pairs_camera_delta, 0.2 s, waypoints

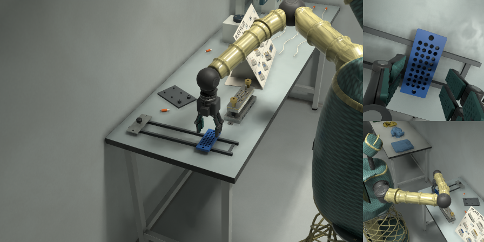R 112 32 1767, 5 81 58, 91 21 -37, 66. Base. Camera 1140, -5 -81 -58

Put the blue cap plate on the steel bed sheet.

position x=-1 y=+10 z=+8 | base forward=+0 left=+0 turn_left=+0.0
